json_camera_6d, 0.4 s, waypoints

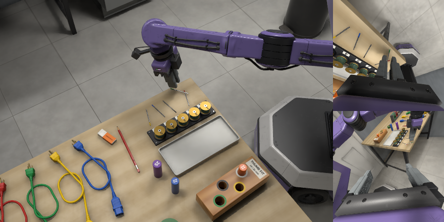R 269 -410 1290, -15 99 -6, -92 -12 38, 94. L 23 -95 1286, 27 61 74, 38 -78 51, 13. Camera 1061, -3 -56 -83
{"right": {"position": [0.269, -0.410, 1.290], "rotation": [-0.371, -0.112, -0.922, -0.916, -0.120, 0.383], "gripper": 0.094}, "left": {"position": [0.023, -0.095, 1.286], "rotation": [-0.888, -0.145, 0.437, 0.376, -0.776, 0.507], "gripper": 0.013}}

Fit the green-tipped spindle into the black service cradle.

{"right": {"position": [0.269, -0.410, 1.290], "rotation": [-0.371, -0.112, -0.922, -0.916, -0.121, 0.383], "gripper": 0.094}, "left": {"position": [0.024, -0.078, 1.313], "rotation": [-0.884, -0.151, 0.442, 0.384, -0.773, 0.505], "gripper": 0.013}}
